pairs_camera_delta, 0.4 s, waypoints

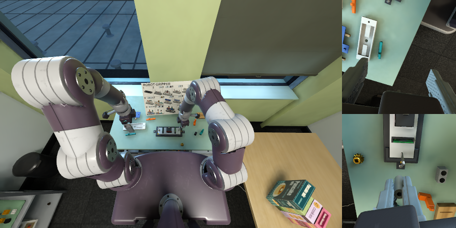R 88 85 861, 1 53 85, -22 -83 52, 14. L -234 52 676, 0 54 84, 17 83 -53, 94. Base. Head 0 58. Camera 915, 0 -53 -85

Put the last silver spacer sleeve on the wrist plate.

R: position x=-21 y=-1 z=+11 rotation rx=-0.3 ry=-1.6 rz=-1.7 grip=-14 | L: position x=+0 y=+0 z=+0 | base forward=+0 left=+0 turn_left=+0.0
